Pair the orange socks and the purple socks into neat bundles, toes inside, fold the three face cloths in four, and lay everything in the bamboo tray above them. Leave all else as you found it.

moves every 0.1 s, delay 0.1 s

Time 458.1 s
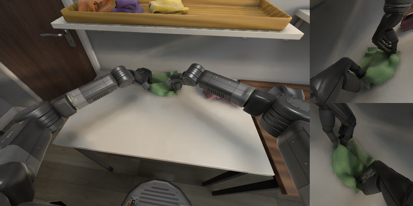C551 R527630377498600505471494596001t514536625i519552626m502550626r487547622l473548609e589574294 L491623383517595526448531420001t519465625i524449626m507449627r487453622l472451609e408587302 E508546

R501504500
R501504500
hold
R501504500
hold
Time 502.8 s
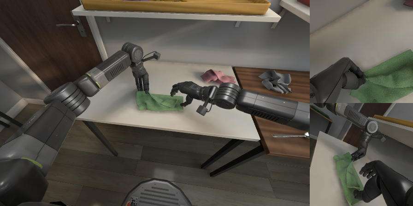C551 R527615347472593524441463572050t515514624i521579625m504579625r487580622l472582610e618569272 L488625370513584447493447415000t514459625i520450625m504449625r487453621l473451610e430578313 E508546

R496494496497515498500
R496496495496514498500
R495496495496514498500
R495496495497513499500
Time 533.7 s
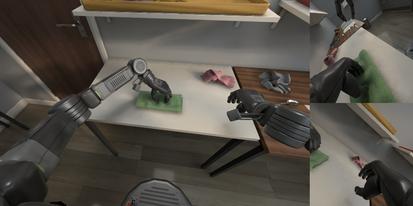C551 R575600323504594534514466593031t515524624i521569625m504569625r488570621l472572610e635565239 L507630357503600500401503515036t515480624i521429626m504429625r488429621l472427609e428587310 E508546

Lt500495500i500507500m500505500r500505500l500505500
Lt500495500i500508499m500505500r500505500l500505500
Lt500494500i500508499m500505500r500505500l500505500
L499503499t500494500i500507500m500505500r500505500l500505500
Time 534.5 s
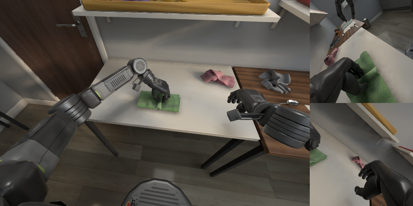C551 R575600323504594534514466593031t515524624i521569625m504569625r488570621l472572610e635565239 L507630357504600500401504515016t515473625i521443626m504442625r488441622l472439609e428587310 E508546

Lt500497499i500508499m500505500r500505500l500505500
Li499502499m500505500r500505500l501505500
L498504498i499501499m500506500r500505500l501505500
Lm500506499r500505500l500505500
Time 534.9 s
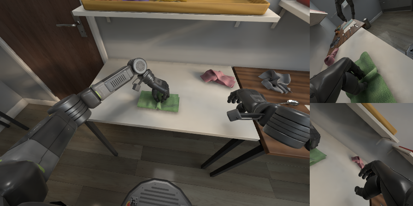C551 R575600323504594534514466593031t515524624i521569625m504569625r488570621l472572610e635565239 L507630357504600500401504515011t515473625i521448626m504446626r488447622l472446609e428587310 E508546

Lm500507499r500505500l500505500
Lt501489498i500506498m500503498
Lt502478494i499512496m501506497
Lt503468489i499517493m501508495
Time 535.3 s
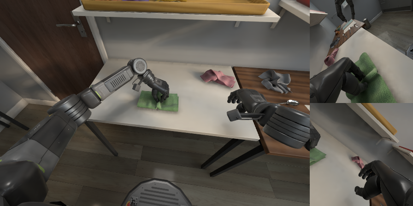C551 R575600323504594534514466593031t515524624i521569625m504569625r488570621l472572610e635565239 L507630357504600500401504515008t516472625i521451625m504449626r488453622l472451609e428587310 E508546

Lt503467487i498517492m501509495
Li499518491
Lm501510495
Lt502469487
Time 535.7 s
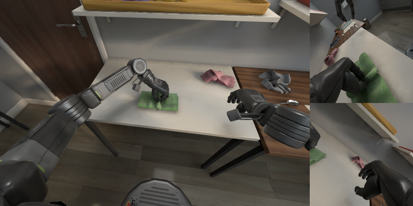C551 R575600323504594534514466593031t515524624i521569625m504569625r488570621l472572610e635565239 L507630357504600500401504515004t517468624i521451625m504449626r488453622l472451609e428587309 E508546

L499504498
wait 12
L499503498
hold
hold
L498499498
L498493498
L498487498
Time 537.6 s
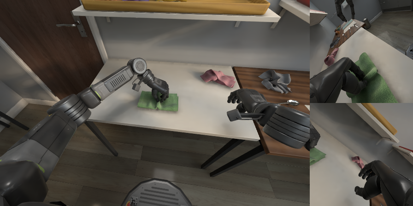C551 R575600323504594534514466593031t515524624i521569625m504569625r488570621l472572610e635565239 L507629357503600499401503515004t517468624i521450625m505449626r488453622l472451609e428587309 E508546

L498483498
L497480498500499500500
L498478498
L498477498
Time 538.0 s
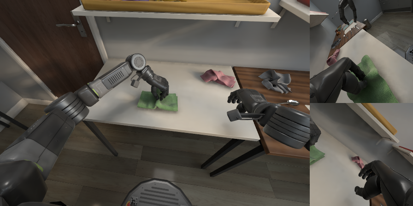C551 R575600323504594534514466593031t515524624i521569625m504569625r488570621l472572610e635565239 L506622357503600499401503514004t517468624i521450625m505449626r488453622l472451609e427585310 E508546

R499499499 L499477498
L499476498
L499475498
L498476497499500499500
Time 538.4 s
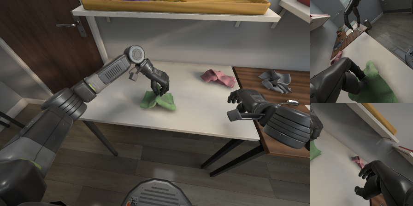C551 R575600323504594534514466593031t515524624i521569625m504569625r488570621l472572610e635565239 L506614356503600499401503514004t517468624i521450625m505449626r488453622l472451609e426581311 E508546

L498475497
L498476497
L499476497500500499500
L499477497
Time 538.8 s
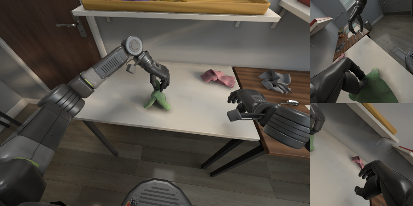C551 R575600323504594534514466593031t515524624i521569625m504569625r488570621l472572610e635565239 L506604355505600498401505514004t517468624i521450625m505449626r488453622l472451609e425578312 E508546

L498478496500500499500e497489503
L498480496500500499500
L499481497500500499500
L499484497
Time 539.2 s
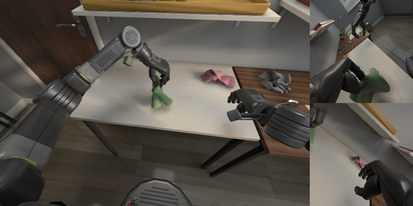C551 R575600323504594534514466593031t515524624i521569625m504569625r488570621l472572610e635565239 L506597354506600499401506514004t517468624i521450625m505448626r488453622l472451609e424574313 E508546

L499486497500500499500
L499491498
hold
hold
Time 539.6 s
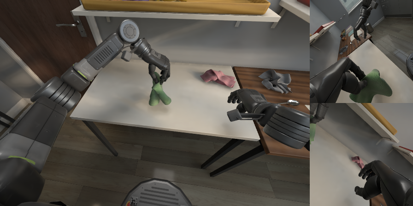C551 R575599323504594534514466593031t515524624i521569625m504569625r488570621l472572610e635565239 L506593354507600499401507514004t517468624i521450625m505448626r488453622l472451609e424573314 E508546

hold
hold
hold
hold
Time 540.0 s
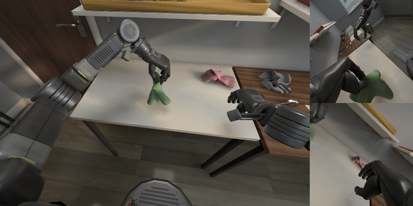C551 R575599323504594534514466593031t515524624i521569625m504569625r488570621l472572610e635565239 L506593354507600499401507514004t517468624i521450625m505448626r488453622l472451609e424573314 E508546

hold
hold
hold
hold
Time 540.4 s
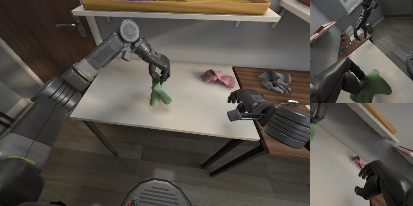C551 R575599323504594534514466593031t515524624i521569625m504569625r488570621l472572610e635565239 L506593354507600499401507514004t517468624i521450625m505448626r488453622l472451609e424573314 E508546

hold
hold
hold
hold
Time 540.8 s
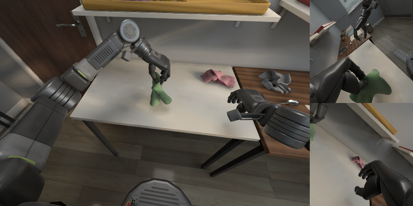C551 R575600323504594534514466593031t515524624i521569625m504569625r488570621l472572610e635565239 L506593354507600498401507514004t517468624i521450625m505448626r488453622l472451609e424573314 E508546

hold
hold
hold
hold
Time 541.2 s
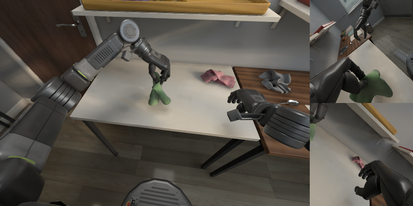C551 R575600323504594534514466593031t515524624i521569625m504569625r488570621l472572610e635565239 L506593354507600498401507514004t517468624i521450625m505448626r488453622l472451609e424573314 E508546

hold
hold
R499497499 L499497499
R499493499e499500499 L499492499e503498498
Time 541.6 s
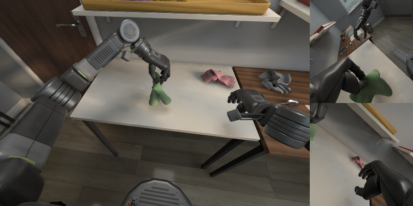C551 R575599323504594534514466593031t515524624i521569625m504569625r488570621l472572610e635565239 L506593354507600498401507514004t517468624i521450625m505448626r488453622l472451609e424573314 E508546

R499486499e497498498 L499485498e506494496
R499479498e496494496 L499479498e509488494
R499474498501500499500e496489496 L499474498501500500500e509482494
R499470499e496486498 L499470499e510478495
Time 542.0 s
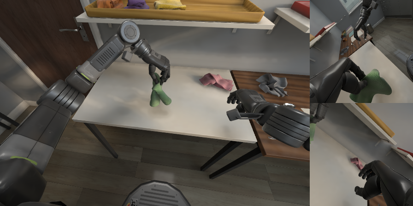C550 R575599326505594534514465593031t515524624i521569625m504569625r488570621l472572610e634569241 L506593356507600499401507514004t517468624i521450626m505448626r488453622l472451609e428575315 E508546

R499470500e496485498 L499470500e509477496
R499474500e496485498 L499474500e508478496
R499479499e496485498 L499479499e506479495
R499477499e497484498 L499477499e505478496
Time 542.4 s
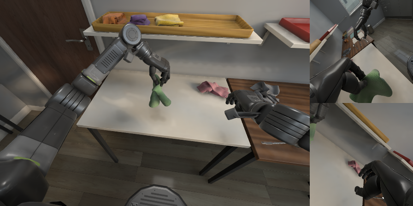C548 R576599330505594535513465593031t515524624i521569625m504569625r488570621l472572610e633573243 L507592360507600499401507514004t517468624i521450626m505448626r488453622l472451609e431577317 E508546

R499477499e497485498 L499478499e505479496
R498476500e497485499 L499477499e506479497
R499478499e496485499 L499478499e505479497
R499478499499500500500e497485498 L499477500e505479497
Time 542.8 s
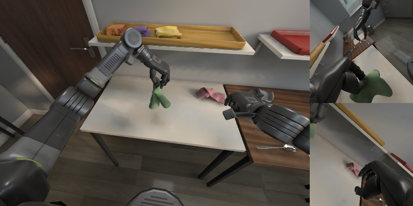C547 R576600333505594535513465593031t515524624i521569625m504569625r488570621l472572610e632577245 L507593363507600499401507514004t517468624i521450626m505448626r488453622l472451609e433578319 E508546

R499478499e497485498 L498478500e505479497
R499476500e496485499 L499477499e505479497
R499476500e496485499 L499477499499500500500e505479498
R499478499e496488499 L499478499e506481498
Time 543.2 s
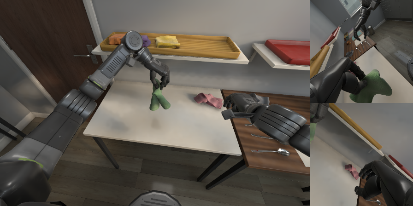C546 R576601335505594534514466593031t515524624i521569625m504569625r488570621l472572610e631580247 L507594365507600499401507514004t517468624i521450626m505448626r488453622l472451609e435579319 E508546

R498482499e495491498 L498482499e505484498
R498487499e495496497 L499487499e504489497
Re496502498 Le504496498
R499498499
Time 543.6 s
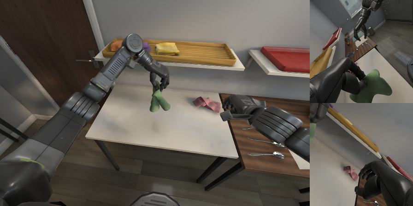C546 R576603335505594534513466593031t515524624i521569625m504569625r488570621l472572610e630585246 L507596365507600498401507514004t517468624i521450626m505448626r488453622l472451609e437582319 E508546

hold
hold
hold
hold
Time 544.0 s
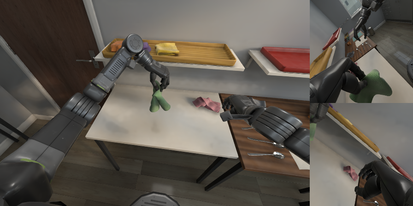C546 R576603335505594534513466593031t515524624i521569625m504569625r488570621l472572610e629586246 L507596365507600498401507514004t517468624i521450626m505448626r488453622l472451609e437582319 E508546

hold
hold
hold
hold
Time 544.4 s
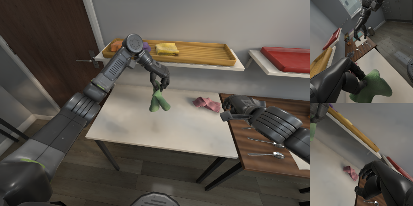C546 R576603335505594534513466593031t515524624i521569625m504569625r488570621l472572610e629586246 L507596365507600498401507514004t517468624i521450626m505448626r488453622l472451609e437582319 E508546

hold
hold
L496492500500499499500
L494485501500497499500
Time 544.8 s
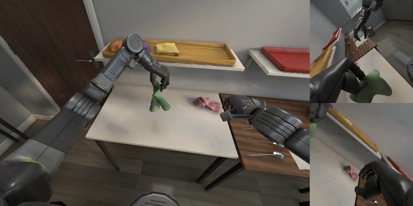C546 R576603335505594534513466593031t515524624i521569625m504569625r488570621l472572610e629586246 L507595365507600498401507514004t517468624i521450626m505448626r488453622l472451609e437582319 E508546

L491478501500496499500
L491477501500495499500
L489474502501495499500
L489473503500495498500
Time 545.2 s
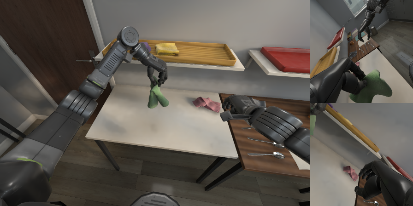C546 R576603335505594534513466593031t515524624i521569625m504569625r488570621l472572610e629586246 L504587366508600499401508508004t516468624i521450626m505448626r488453622l472451609e435579319 E508546

L487472504500495498500
L487472504500494498500
L486471505500493499500
L486470505500493499500
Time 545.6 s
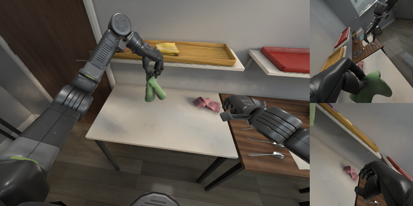C546 R576603335505594534513466593031t515524624i521569625m504569625r488570621l472572610e629586246 L500576368511599500401511500004t516468624i521450625m505448626r488453622l472451609e433574320 E508546

L484470506501494499500
L484470506501494498500
L483471506501493498500
L483472507500493498500
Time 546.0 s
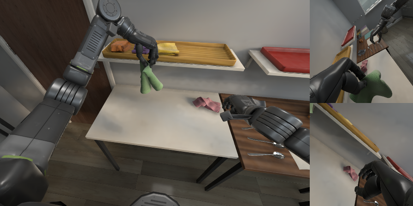C546 R576603335505594534513466593031t515524624i521569625m504569625r488570621l472572610e629586246 L494565371513599502401513491004t516468624i521450625m505448626r488453622l472451609e430568321 E508546

L482472508500493498500
L483472509500494498500
L483473511501493498500
L483475512501494498500
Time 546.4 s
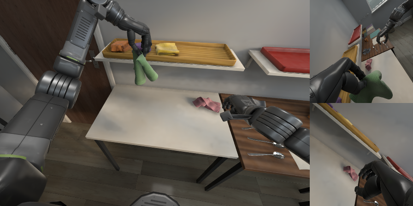C546 R576603335505594534513466593031t515524624i521569625m504569625r488570621l472572610e630586246 L488555375515599503403515483004t515468624i521450625m505448626r488453622l472451609e429561322 E508546

L483476514501494498500
L483476516501494499500
L484477517501494499500
L485479517501494499500
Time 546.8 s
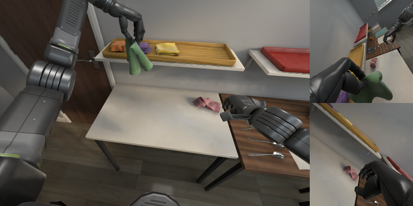C546 R576603335505594534513466593031t515524624i521569625m504569625r488570621l472572610e630586246 L481546382517598505405517475004t515468624i521450625m505448627r488452622l472451609e429552322 E508546

L486481517501494498500
L486482517501494498500
L486483516500495499500
L487484515500496499500
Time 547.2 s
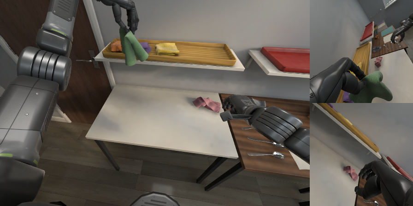C546 R576603335505594534513466593031t515524624i521569625m504569625r488570621l472572610e630586246 L476539389519598507407520468004t515468624i521450625m505448627r488452622l472451609e431543322 E508546

L488486514501496499500
L490488513501496499500
L493492508
hold
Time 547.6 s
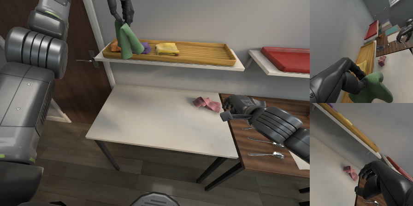C546 R576603335505594534513466593031t515524624i521569625m504569625r488570621l472572610e630586246 L473535395520598508409521464004t515468624i521450625m505447627r488452622l472451609e435532320 E508546

hold
hold
hold
hold
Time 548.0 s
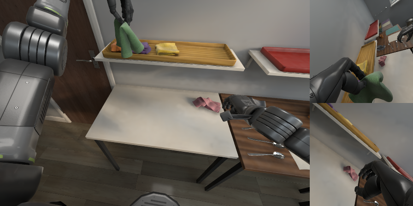C546 R576603335505594534513466593031t515524624i521569625m504569625r488570621l472572610e630586246 L472535395519598508409521464004t515468624i521450625m505447627r488452622l472451609e435532320 E508546

hold
hold
hold
hold
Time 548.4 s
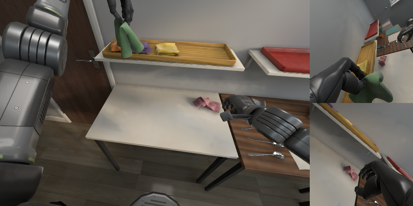C546 R576603335505594534513466593031t515524624i521569625m504569625r488570621l472572610e630586246 L472535395519598508409521464004t515468624i521450625m505447627r488452622l472451609e435532320 E508546

hold
hold
B504497493
B513492480
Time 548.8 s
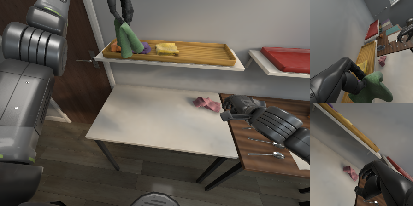C546 R577602335505594534513466593031t515524624i521569625m504569625r488570621l472572610e630586246 L472535395520598508409521464004t515468624i521450625m505447627r488452622l472451609e435532321 E508546

B523486465
B532480452
B539475441
B544471433
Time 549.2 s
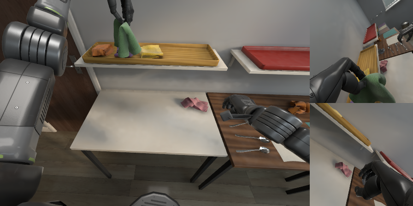C546 R577602335505594534513466593031t515524624i521569625m504569625r488570621l472572610e631586246 L473535395520598508409521464004t515467624i521450625m505448627r488452622l472451609e436532321 E508546

B547468427
B546468428
B544470431
B541472435
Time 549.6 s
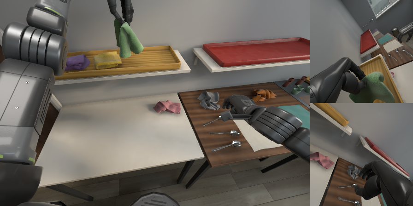C546 R576603334505594534513466593031t515524624i521569625m504569625r488570621l472572610e629585245 L472535394519598508409521464004t516467624i521450626m505448627r488453622l472451609e434532319 E508546

B536476443
B529481454
B520487468
B510493484
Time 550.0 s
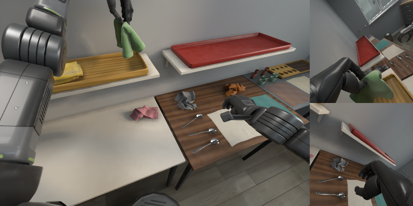C546 R576603334504594533514466593031t515524624i521569625m504569625r488570621l472572610e628585244 L472535394519598508409520464004t517467624i521450626m505448627r488453622l472451609e433533318 E508546

hold
hold
hold
hold
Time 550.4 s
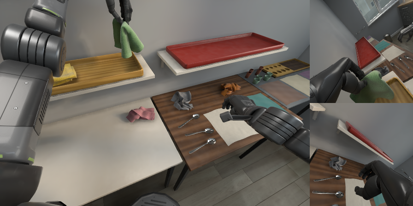C546 R576602335505594534513466593031t515524624i521569625m504569625r488570621l472572610e630586247 L472534395520598508409521464004t517467624i521450626m505448627r488453622l472451609e435533321 E508546

hold
hold
hold
hold
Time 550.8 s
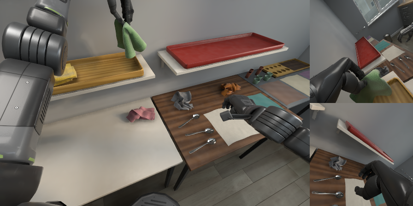C546 R576603335505594534513466593031t515524624i521569625m504569625r488570621l472572610e629586246 L473535395519598508409521464004t517467624i521450626m505448627r488453622l472451609e435532320 E508546

hold
hold
hold
hold
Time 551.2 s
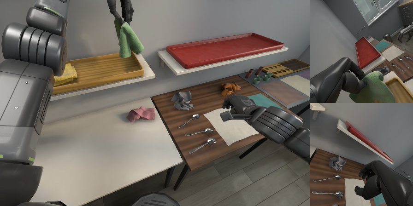C546 R576602335505594534513466593031t515524624i521569625m504569625r488570621l472572610e630586246 L472535395519598508409521464004t517467624i521450626m505448627r488453622l472451609e435532320 E508546

hold
hold
hold
hold
